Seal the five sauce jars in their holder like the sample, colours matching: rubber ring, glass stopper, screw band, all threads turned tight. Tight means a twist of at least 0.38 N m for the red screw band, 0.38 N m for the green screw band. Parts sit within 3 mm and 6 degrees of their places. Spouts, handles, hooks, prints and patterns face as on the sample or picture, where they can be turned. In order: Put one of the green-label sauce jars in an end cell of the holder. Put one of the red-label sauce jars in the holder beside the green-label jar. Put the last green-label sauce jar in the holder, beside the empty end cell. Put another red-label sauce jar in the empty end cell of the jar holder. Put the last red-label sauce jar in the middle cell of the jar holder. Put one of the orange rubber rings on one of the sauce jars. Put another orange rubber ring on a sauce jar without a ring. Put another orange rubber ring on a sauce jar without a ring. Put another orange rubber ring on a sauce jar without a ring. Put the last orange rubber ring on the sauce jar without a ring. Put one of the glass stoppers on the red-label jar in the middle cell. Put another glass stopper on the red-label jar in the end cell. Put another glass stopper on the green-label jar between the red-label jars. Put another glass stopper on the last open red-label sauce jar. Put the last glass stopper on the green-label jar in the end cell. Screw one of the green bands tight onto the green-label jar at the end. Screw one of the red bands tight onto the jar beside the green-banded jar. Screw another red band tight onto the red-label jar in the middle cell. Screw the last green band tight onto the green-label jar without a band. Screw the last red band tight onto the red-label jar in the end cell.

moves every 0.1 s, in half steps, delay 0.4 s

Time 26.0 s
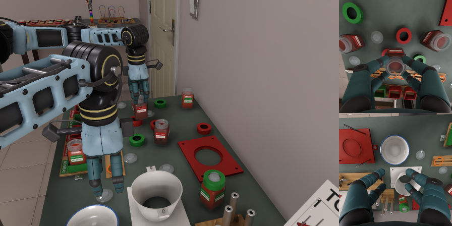C531 R469588336500600500477500597041t519471631i519529631m481529631r481471631e431534270 L470603449502600501533500405024t519520630i519480631m481480630r481520631e408561492

L379494402499506502500e520490487
L380494405499506502500e529494478
L388498411499506502500e535486475
L401504422499506502500e537488469
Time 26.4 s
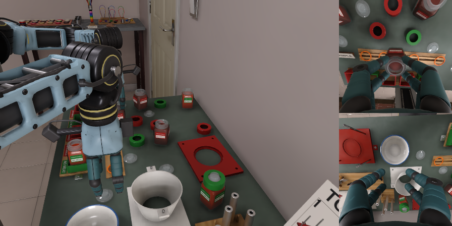C531 R469588336500600500477500597041t519471631i519529631m481529631r481471631e431534270 L449602433501600501529500404024t519520630i519480631m481480630r481520631e406562494

L422512441e530492475
L444516459
L467514477
hold
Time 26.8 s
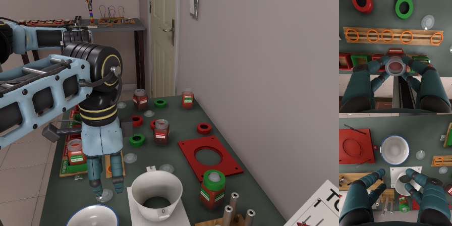C531 R469588336500600500477500597041t519471631i519529631m481529631r481471631e431534270 L432602419501600501526500403024t519520630i519480631m481480630r481520631e411560490

hold
hold
hold
hold
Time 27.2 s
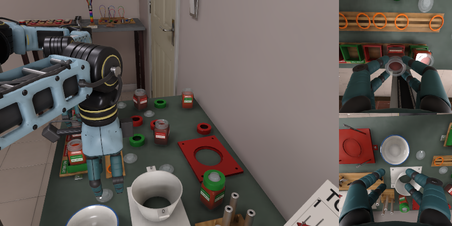C531 R469588336500600500477500597041t519471631i519529631m481529631r481471631e431534270 L426605413501600501525500403024t519520630i519480631m481480630r481520631e414561488

L497502501
L496506503499500502500
L496510503
L496512503
L497514501
L497514501
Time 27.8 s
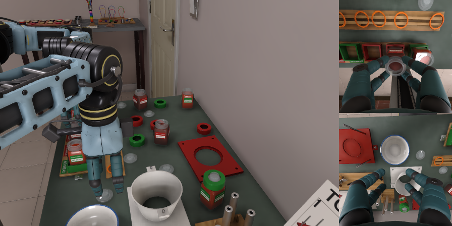C531 R469588336500600500477500597041t519471631i519529631m481529631r481471631e431534270 L425605413500600500525500403024t519520630i519480631m481480630r481520631e413561488

L497514501
L497514501
L497514501
L497514501
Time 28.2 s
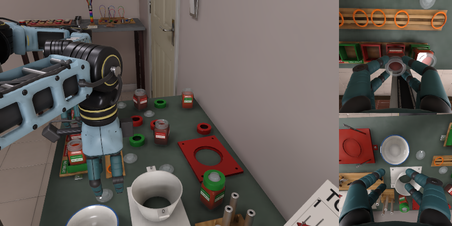C531 R469588336500600500477500597041t519471631i519529631m481529631r481471631e431534270 L425607413499600500525500403024t519520630i519480631m481480630r481520631e413562488

L497514501
L497514501
L497514501
L500512500
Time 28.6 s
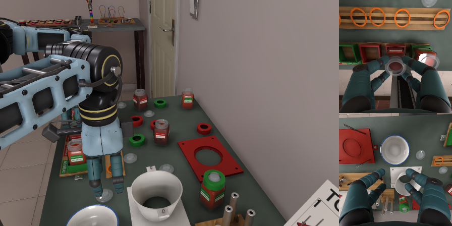C531 R469588336500600500478500597041t519471631i519529631m481529631r481471631e431534270 L425610413500600500525500403024t519520630i519480631m481480630r481520631e412563488

L500508500
L497504501
hold
hold
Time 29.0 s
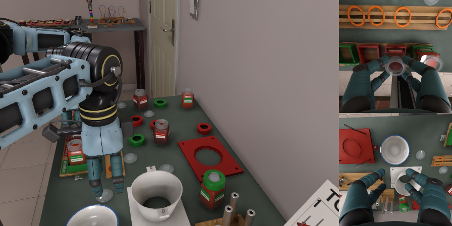C531 R469588336500600500477500597041t519471631i519529631m481529631r481471631e431534270 L425612413499600500525500403024t519520630i519480631m481480630r481520631e412564488

hold
L497502501t500494498i500512496m500511496r500488496
L497498501498500499500t500499500i500499500m500499500r500499500
L499482502498498499500t500502500i500498500m500498500r500502500
L504464506498492499500t500504500i500496500m500496500r500504500
L520452532500468500500t500507500i500494500m500494500r500507500
L540452563500440500500t499507500i500494500m500494500r500507500
L557464588500418500500t499504501r500505500
